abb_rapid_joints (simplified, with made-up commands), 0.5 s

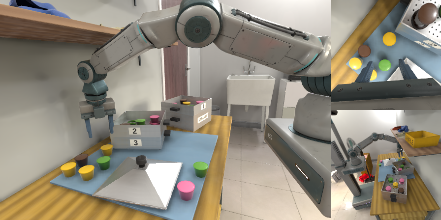R joints -17 64 -37 59 28 59 41, 755 -23 137, 10 -15 -98, -81 -59 1, 63. Torso joints 537. Camera 402 543 382, 18 -95 -27, -98 -18 -4
MoveAbsJ [-17.2,64.3,-36.7,58.6,28.2,59.4,40.7], v10, fine, tool0;
g_MoveTo 62.8;
Set_torso [537.2];

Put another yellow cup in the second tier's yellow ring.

MoveAbsJ [-15.2,75.7,-31.8,39.7,32.3,70.9,54.1], v300, fine, tool0;
